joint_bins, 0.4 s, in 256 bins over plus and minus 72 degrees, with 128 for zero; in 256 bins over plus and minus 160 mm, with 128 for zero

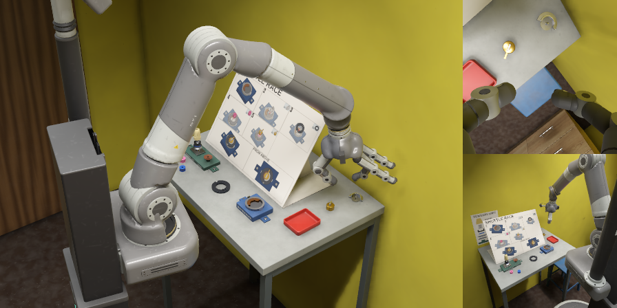R joints -10 22 -9 106 -8 46 14, 635 26 995, 23 -1 -97, 87 -44 21, 41, tips 0 -41 166, 30 123 158, 0 23 160, -30 124 158. Torso joints 743. Camera -224 -1346 2263, 28 75 -60, 94 -35 0

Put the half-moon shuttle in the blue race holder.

116 136 117 129 143 109 183 43 128 136 126 128 128 128 128 125 128 128 128 128 128
